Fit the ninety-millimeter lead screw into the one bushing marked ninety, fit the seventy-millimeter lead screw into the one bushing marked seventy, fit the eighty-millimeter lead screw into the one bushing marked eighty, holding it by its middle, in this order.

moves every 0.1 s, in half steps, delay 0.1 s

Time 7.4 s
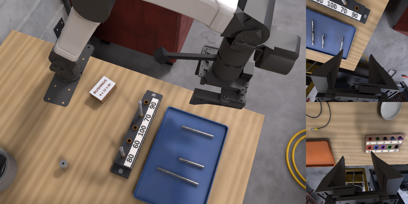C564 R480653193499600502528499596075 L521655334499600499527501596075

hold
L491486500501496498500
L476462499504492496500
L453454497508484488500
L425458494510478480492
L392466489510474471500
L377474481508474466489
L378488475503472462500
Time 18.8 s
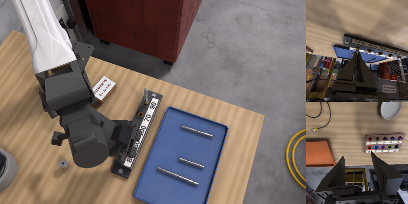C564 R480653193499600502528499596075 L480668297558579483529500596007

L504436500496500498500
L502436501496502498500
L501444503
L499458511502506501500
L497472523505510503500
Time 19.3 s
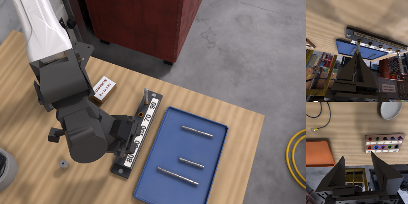C564 R480653193499600502528499596075 L480661296558579481529501596007

L504492547508516502500
L514506570508518502500
L528512597506518501500
L538520617507516499500
L544512609504512497500
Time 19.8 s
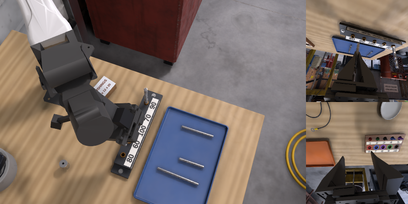C564 R480653193499600502528499596075 L482659304558579481533499595007

L546502588497508496500
L538504559494504495500
L529510537493500496500
L514520521496500498500
L506522510501500503500
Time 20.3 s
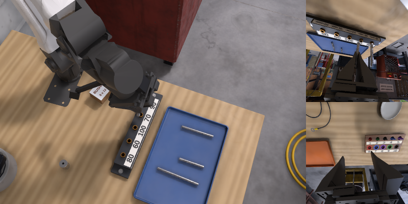C564 R480653193499600502528499596075 L490661322559579484530497595007

L503518504501500503500
hold
hold
hold
L504508500500502500500
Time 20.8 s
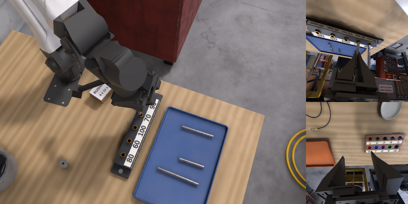C564 R480653193499600502528499596075 L490663324558580484529497596007

L505510498
L508512497503504499500
hold
L506516496
L505520498500502500500
L503526499
L502534501
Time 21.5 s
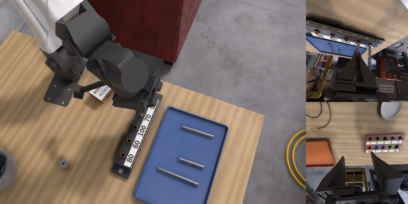C564 R480653193499600502528499596075 L491663323558580484530497595007

L504536502496496498500
L506538505494492495500
L506522505494490495500
hold
hold
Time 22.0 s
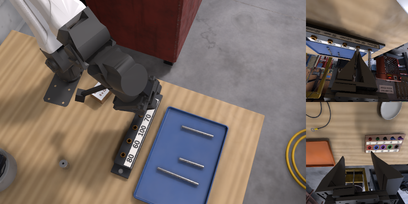C564 R480653193499600502528499596075 L490668324559579484529497596007

hold
L507502504496494496513
hold
hold
hold
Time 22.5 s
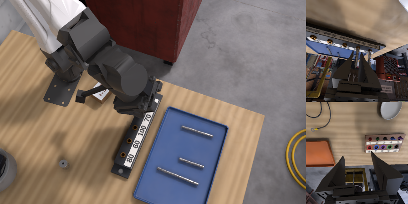C564 R480653193499600502528499596075 L491668323560579484528498596020

L508488502499498497500
L518464495502502501500
L539436488504504502500
L571410475501504498500
L601400463499502493503
L622410460496500491500
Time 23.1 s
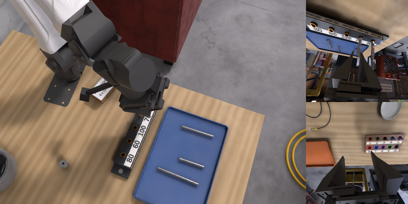C564 R480653193499600502528499596075 L495662322560578484528498596020

L633438461496498489505
L645466460494494486500
L636510465495492484500
L614562476497490487500
L582594492499488493500
